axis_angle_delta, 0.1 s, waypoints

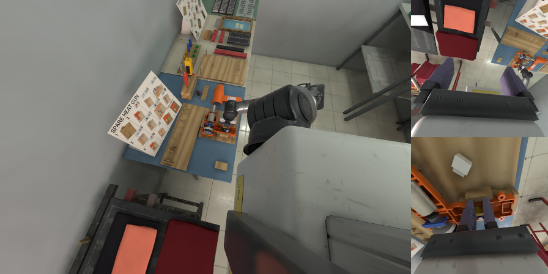R 106 -465 919, 0 3 -100, -100 7 1, 17. L 454 118 1521, 0 0 -100, 0 -100 0, 94. Base. Head -80 69. Camera 170 -55 1711, 6 -36 -93, -98 -17 0

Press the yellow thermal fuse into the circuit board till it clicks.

right position: -0.2 0.1 0.2; rotation: 0.94 -0.33 -0.09 0.9; gripper: 0.0
left position: 0.0 0.0 -0.1
base: 0.0 0.0 0.0
head: 1.0 0.0
